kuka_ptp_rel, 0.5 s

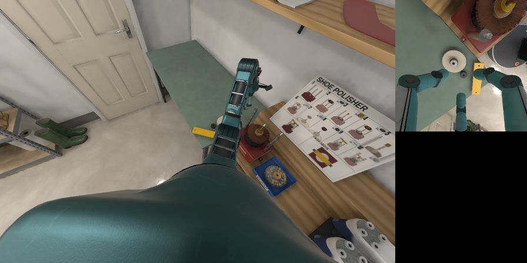R joints 4 49 82 -16 -94 -161, 640 -72 270, 0 0 -100, -87 49 0, 50, tips 0 -33 152, 29 17 152, -29 16 152. Torso joints 701. Camera 95 18 800, 49 14 -86, 27 -96 0

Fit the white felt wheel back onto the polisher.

PTP_REL {A1 -3.53, A2 -3.31, A3 -17.63, A4 2.37, A5 21.35, A6 0.89}
GRIP(49.7)
